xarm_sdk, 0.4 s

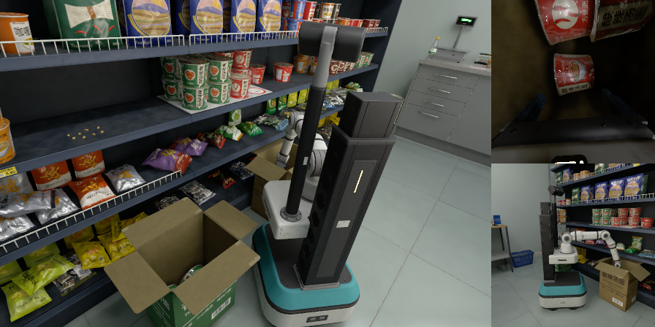R 622 11 219, -2 21 -98, -79 -60 -12, 110. Base. Camera -870 520 1330, 84 -17 -52, -16 -98 8
arm.set_servo_cartesian([621.8, 11.0, 219.4, -173.2, 10.2, -51.5])
arm.set_gripper_position(849)
base.move(0.0, 0.0, 0.0)

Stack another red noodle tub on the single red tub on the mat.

arm.set_servo_cartesian([623.2, 10.9, 204.6, -173.1, 10.1, -51.5])
base.move(0.2, 0.1, 0.0)
